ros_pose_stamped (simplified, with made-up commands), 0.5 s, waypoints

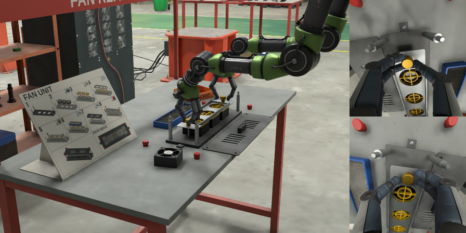R 583 -172 87, 0 0 -100, -97 -24 0, 33, tips 0 -26 146, 12 24 146, -12 24 147. L 583 171 87, 0 -1 -100, 97 -24 0, 15, tips 0 17 144, 12 -14 145, -12 -14 145. Base. Camera -131 1616 647, 45 -83 -32, -88 -47 -1
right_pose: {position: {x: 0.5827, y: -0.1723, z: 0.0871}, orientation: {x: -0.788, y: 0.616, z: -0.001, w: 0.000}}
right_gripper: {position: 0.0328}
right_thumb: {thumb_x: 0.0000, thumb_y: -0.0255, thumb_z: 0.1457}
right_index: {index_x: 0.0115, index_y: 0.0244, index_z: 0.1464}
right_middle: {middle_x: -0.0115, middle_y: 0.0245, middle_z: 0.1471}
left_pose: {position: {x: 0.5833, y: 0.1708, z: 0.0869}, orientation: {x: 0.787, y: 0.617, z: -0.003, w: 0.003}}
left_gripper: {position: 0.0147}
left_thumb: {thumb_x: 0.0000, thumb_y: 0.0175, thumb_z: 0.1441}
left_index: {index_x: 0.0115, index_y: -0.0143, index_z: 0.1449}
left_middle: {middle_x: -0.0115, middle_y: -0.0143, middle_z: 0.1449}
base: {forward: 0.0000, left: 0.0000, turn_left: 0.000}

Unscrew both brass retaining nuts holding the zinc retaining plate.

right_pose: {position: {x: 0.5809, y: -0.1726, z: 0.0874}, orientation: {x: -0.846, y: 0.534, z: 0.000, w: 0.000}}
right_gripper: {position: 0.0196}
right_thumb: {thumb_x: 0.0000, thumb_y: -0.0195, thumb_z: 0.1457}
right_index: {index_x: 0.0115, index_y: 0.0185, index_z: 0.1465}
right_middle: {middle_x: -0.0115, middle_y: 0.0185, middle_z: 0.1471}
left_pose: {position: {x: 0.5820, y: 0.1710, z: 0.0882}, orientation: {x: 0.858, y: 0.513, z: 0.001, w: 0.002}}
left_gripper: {position: 0.0150}
left_thumb: {thumb_x: 0.0000, thumb_y: 0.0188, thumb_z: 0.1442}
left_index: {index_x: 0.0115, index_y: -0.0153, index_z: 0.1449}
left_middle: {middle_x: -0.0115, middle_y: -0.0164, middle_z: 0.1450}
base: {forward: 0.0002, left: -0.0001, turn_left: 0.000}
